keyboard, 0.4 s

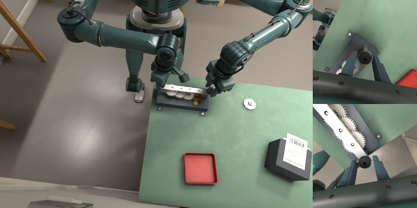R 50 623 377, -1 100 1, -49 0 -87, 37. L 247 623 355, 0 100 0, 30 0 -95, 37. Base. Camera 735, 4 91 42, 100 -5 0

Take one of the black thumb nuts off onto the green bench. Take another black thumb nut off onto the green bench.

R> e21 L> e22
